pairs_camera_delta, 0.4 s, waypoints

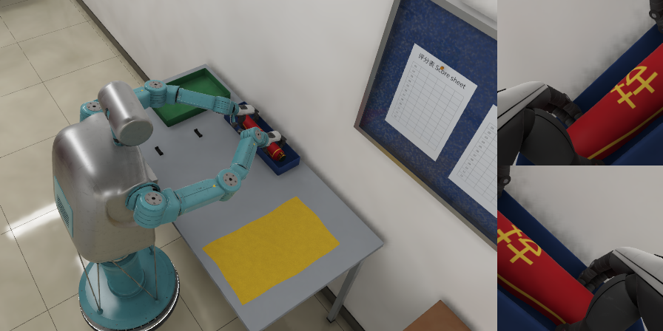R 108 -75 2041, 11 54 83, 81 -54 24, 52, tips 15 14 124, 21 80 125, 4 81 125. L 2 -193 2132, 11 54 83, -81 54 -24, 53, tips 15 -13 124, 21 -81 125, 4 -81 126. Base. Camera 2324, 5 -64 -77

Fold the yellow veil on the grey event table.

R: position x=+2 y=-20 z=-30 rotation rx=+0.0 ry=+0.3 rz=+0.3 thumb thumb_x=+0 thumb_y=+0 thumb_z=+0 index index_x=+0 index_y=+0 index_z=+0 middle middle_x=-1 middle_y=+0 middle_z=+0 | L: position x=+1 y=-20 z=-29 rotation rx=+0.0 ry=+0.6 rz=+0.3 grip=+1 thumb thumb_x=+0 thumb_y=-1 thumb_z=+0 index index_x=+0 index_y=+0 index_z=-1 middle middle_x=+0 middle_y=+1 middle_z=+0 | base forward=+0 left=+0 turn_left=+0.0
